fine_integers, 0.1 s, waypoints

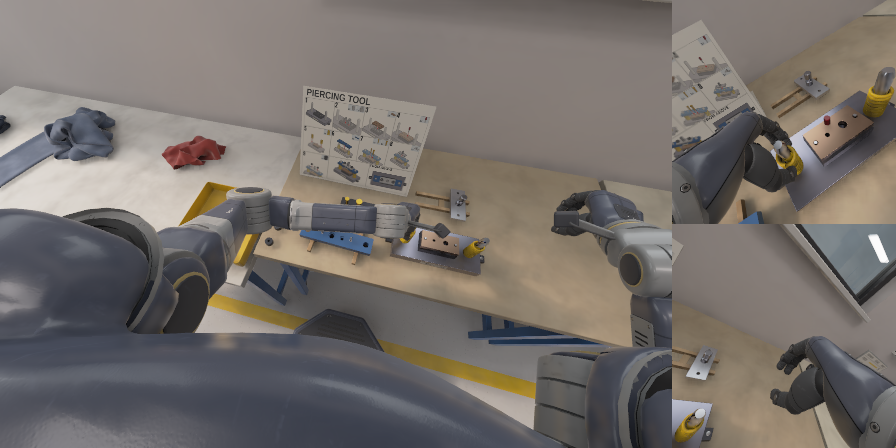R 442 -400 272, 33 -10 -94, 89 -29 34, 30, tips 15 24 125, 24 69 125, 7 70 125, -10 40 66, -22 39 59. L 439 -127 88, -5 -27 -96, -99 17 0, 28, tips 14 -23 124, 24 -66 125, 6 -66 125, -10 -43 56, -22 -42 51. Base. Head 14 62. Camera 96 14 693, 45 12 -88, 24 -97 0
44216,-40045,27237,23028,16706,3020,3008,1510,2419,12462,2371,6892,12513,656,6961,12537,-990,4027,6567,-2162,3891,5914,43917,-12744,8780,18763,-22310,2588,2761,1365,-2341,12404,2355,-6562,12522,604,-6643,12530,-1049,-4301,5585,-2195,-4159,5097,0,0,0,2475,10818

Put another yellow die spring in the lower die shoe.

44244,-40024,27243,23026,16705,3018,3047,1442,2372,12464,2359,6800,12515,652,6996,12539,-1000,3994,6514,-2111,3922,5921,43870,-12818,8831,18769,-22309,2587,1304,1449,-3739,12108,2260,-5960,12351,590,-6018,12343,-1021,-4267,5584,-2154,-4158,5108,-26,32,-5,2473,10641
